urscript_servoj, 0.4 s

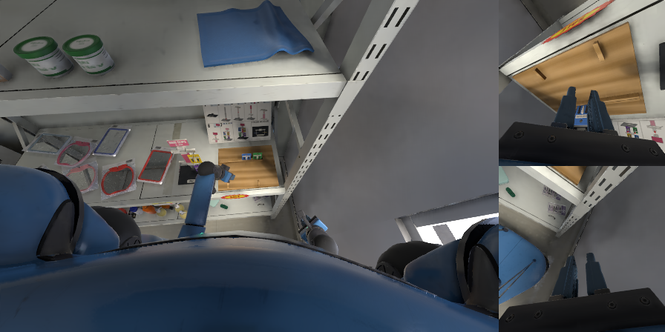R joints 4 -49 135 0 -54 126, 261 -228 948, 52 -4 -85, 65 -62 43, 18. L joints -1 -7 104 17 -76 -27, 464 148 901, 34 -29 -90, 46 88 -11, 22. Torso joints 801. Base. Camera 94 7 1709, 48 5 -88, 11 -99 0
servoj([0.0635, -0.8517, 2.3506, -0.0038, -0.9505, 2.1945]) # right
rq_move(207) # right
servoj([-0.0112, -0.1308, 1.8192, 0.2972, -1.3349, -0.4678]) # left
rq_move(195) # left
set_torso([0.801])
set_base([0.000, 0.000, 0.0000])

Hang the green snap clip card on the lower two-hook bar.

servoj([-0.0316, 0.0576, 1.5706, 0.3760, -1.3304, 0.1238]) # left
set_base([0.000, 0.000, 0.0003])
